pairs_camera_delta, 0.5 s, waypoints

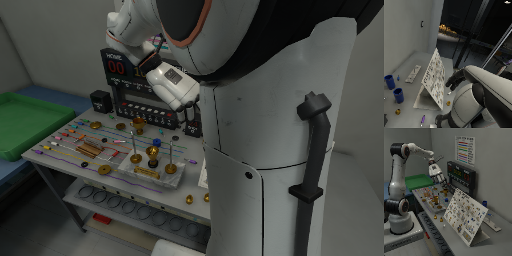R -6 -41 587, 12 61 78, 84 36 -41, 88, tips 21 13 177, 33 123 178, 9 122 178, -14 57 94, -31 55 85. Base. Camera 634, 8 -78 -62

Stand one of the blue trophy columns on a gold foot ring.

position x=+62 y=-54 z=+47 rotation rx=-3.0 ry=-13.5 rz=-7.8 grip=-29 thumb thumb_x=+0 thumb_y=+11 thumb_z=+0 index index_x=+0 index_y=-16 index_z=+0 middle middle_x=+0 middle_y=-17 middle_z=+0 ring ring_x=+0 ring_y=+0 ring_z=+0 little little_x=+0 little_y=+0 little_z=+0
